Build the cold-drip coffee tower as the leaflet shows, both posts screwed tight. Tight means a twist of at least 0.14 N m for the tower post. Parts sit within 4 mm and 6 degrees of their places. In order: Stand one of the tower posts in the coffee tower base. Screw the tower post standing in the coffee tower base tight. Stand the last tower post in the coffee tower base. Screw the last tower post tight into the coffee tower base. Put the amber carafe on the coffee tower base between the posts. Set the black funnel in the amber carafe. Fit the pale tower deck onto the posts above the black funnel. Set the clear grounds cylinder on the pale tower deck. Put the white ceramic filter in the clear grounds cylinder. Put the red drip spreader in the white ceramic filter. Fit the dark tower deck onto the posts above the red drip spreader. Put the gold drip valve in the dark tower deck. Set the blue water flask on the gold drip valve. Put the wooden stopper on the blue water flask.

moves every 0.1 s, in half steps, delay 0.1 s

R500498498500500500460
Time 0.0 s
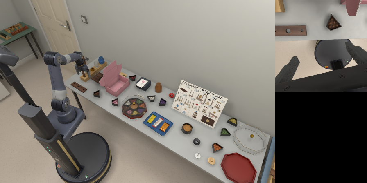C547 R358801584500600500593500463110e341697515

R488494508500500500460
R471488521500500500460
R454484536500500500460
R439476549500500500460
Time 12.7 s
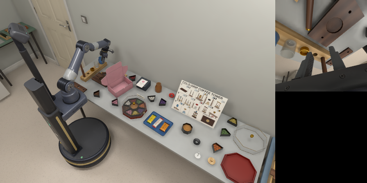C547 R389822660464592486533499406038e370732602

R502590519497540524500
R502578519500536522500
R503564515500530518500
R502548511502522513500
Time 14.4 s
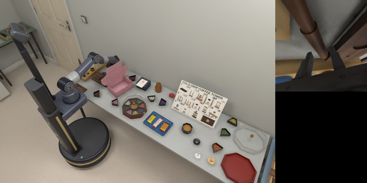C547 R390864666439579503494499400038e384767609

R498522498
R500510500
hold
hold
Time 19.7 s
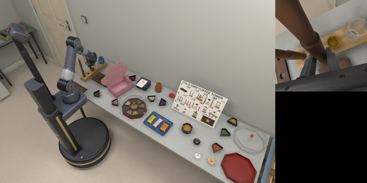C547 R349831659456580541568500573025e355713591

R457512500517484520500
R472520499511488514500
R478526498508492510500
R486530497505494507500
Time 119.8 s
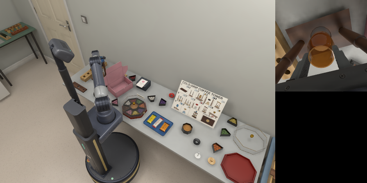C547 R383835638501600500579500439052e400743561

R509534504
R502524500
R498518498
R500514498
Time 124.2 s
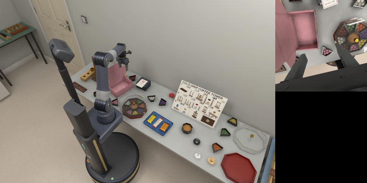C547 R457783582500600500580500440069e429696507

R582508433
R582508433
R584508433
R586506433
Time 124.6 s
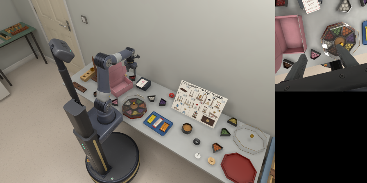C547 R475785568500600500580500440069e432695501

R584506433498498500500
R582508434
R584508433
R584506435
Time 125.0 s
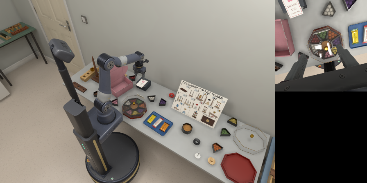C547 R494786553500600500581500441069e438695499

R584506435
R584508433
R582508434
R584508433
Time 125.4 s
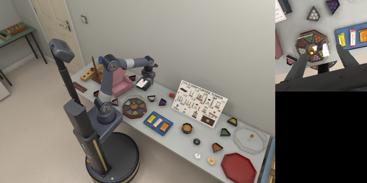C547 R512788539499600500581500441069e446697498

R584508435
R584506433
R584506433
R584508433
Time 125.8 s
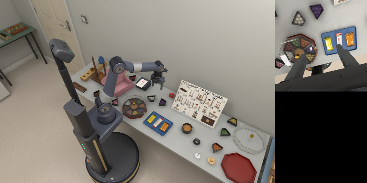C547 R530790525499600500581500441069e457701496

R582508433
R584506433500498500500
R582506434
R582508434
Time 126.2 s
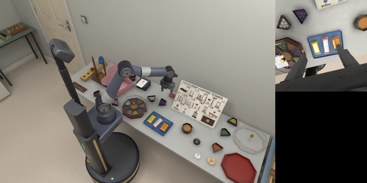C547 R549791511499600500581501441069e470708493

R582508436
R570506444
R558504452
R541502467
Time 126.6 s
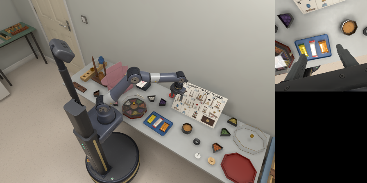C547 R566793497499600500581501442069e484719488

R527502479
R512500490
hold
hold
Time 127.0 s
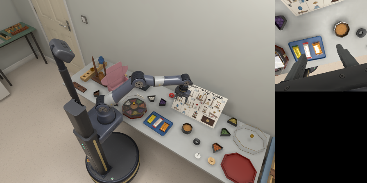C547 R573794492499600500581501442069e490725486

hold
R498498500
hold
R496498501
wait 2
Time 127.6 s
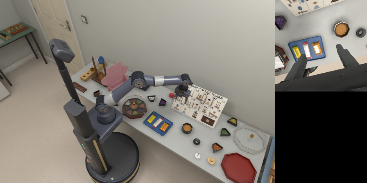C547 R573794492499600500581500442069e489725486

hold
B499497500
B496489500
B492477501
B489465501
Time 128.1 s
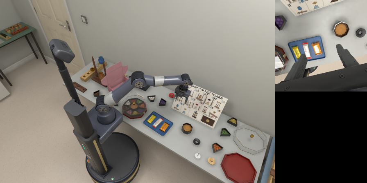C547 R574794491500600500581500442069e490725485

B486455501
B483447501
B481443501
B480440501
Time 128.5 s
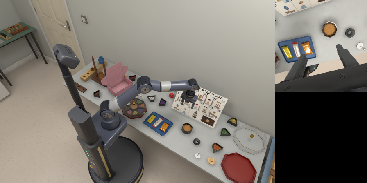C547 R585794476499600500581500442069e502725470

B480440501
B481442501
B483448501
B486456501
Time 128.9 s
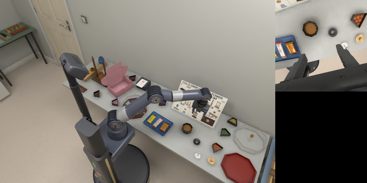C547 R601794454499600500582500442069e518725448

B489465501
B492476501
B496488500
hold
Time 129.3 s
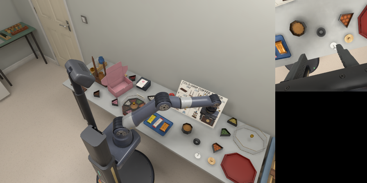C547 R611794441499600500582501442069e527725435

hold
hold
hold
hold
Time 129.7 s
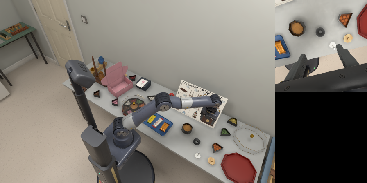C547 R611794441499600500582500442069e528725434

hold
R496524499500500500507
R496554499
R496580499
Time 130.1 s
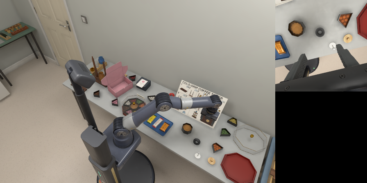C547 R611796441499600500582500442074e528725434

R494596499
R494602497
R494602497
R494604499
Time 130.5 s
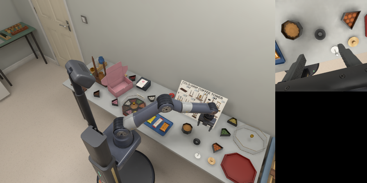C547 R611816440499600500582501442076e531729434

R494600499
R494590499
R496572497
R496552499
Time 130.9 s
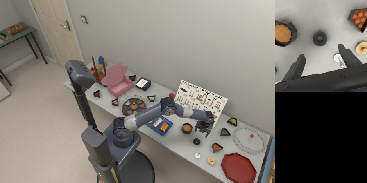C547 R610838440499600500582501442076e537737435

R496534499
R498514500
R498504500
hold
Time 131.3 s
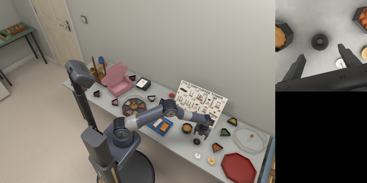C547 R609846440499600500582501442076e539741435

hold
R496518501
R494542501
R492564500
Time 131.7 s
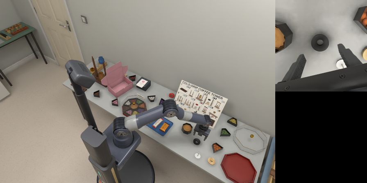C547 R609850440499600500582501442076e539742435

R489570502
R491566502
R496554501500500498500
R500540500
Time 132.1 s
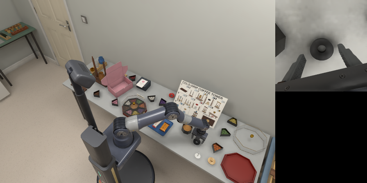C547 R608864440499600500582501442076e543750435

R500526500
R500512500
hold
hold
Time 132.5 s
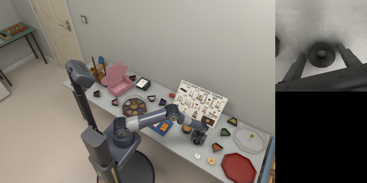C547 R608869440500600500582500442076e544755436

hold
R498498500500500500475
hold
hold
hold
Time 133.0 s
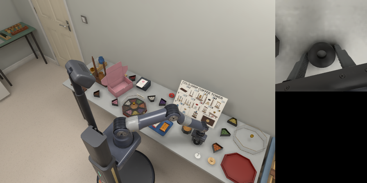C547 R608869440500600500582500442058e544755436

hold
hold
R498484500500500500495
R498458500
R498428500
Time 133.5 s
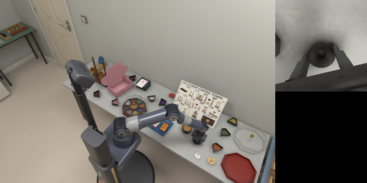C547 R608867440500600500582500442056e544754436

R498408498
R496396499
R493396503
R483402513
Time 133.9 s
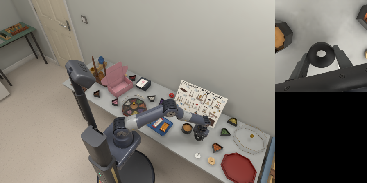C547 R608847440500600500582500442056e539742435

R469416523
R454430536
R439444549
R430454558
